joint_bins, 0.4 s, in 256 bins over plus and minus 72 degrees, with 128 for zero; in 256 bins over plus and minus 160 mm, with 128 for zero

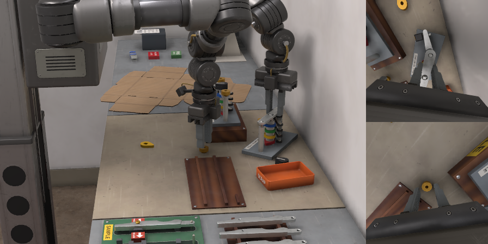R joints 93 -6 -123 103 -56 -4 -132, 404 -6 35, 0 0 -100, 52 85 0, 35. L joints 98 -8 -127 59 -60 25 36, 610 28 107, 0 0 -100, 81 -58 0, 23. Torso joints 762. Base. Camera 264 -1599 730, 5 93 -37, 100 -6 -2

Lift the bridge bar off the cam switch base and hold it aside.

129 135 133 132 123 128 158 82 132 131 130 133 126 129 128 30 128 128 128 128
